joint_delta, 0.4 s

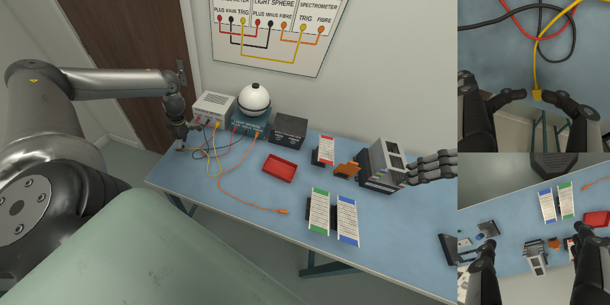R joints -36 141 51 107 -79 37 57, 496 -260 1170, 0 0 -100, 0 100 0, 126, tips 0 -75 145, 23 74 147, 0 74 147, -23 74 147. L joints 105 76 -122 103 -73 -6 144, 441 503 887, 2 10 -100, -87 -48 -7, 21, tips 0 21 129, 23 -98 133, 0 -18 130, -23 -103 129. Torso joints 757. Base. Head 33 51. Camera 118 43 1478, 52 34 -78, 55 -84 0

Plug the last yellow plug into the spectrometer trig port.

L465492499481527494577500t500499500i500496497m500500501r500500500 B500500500
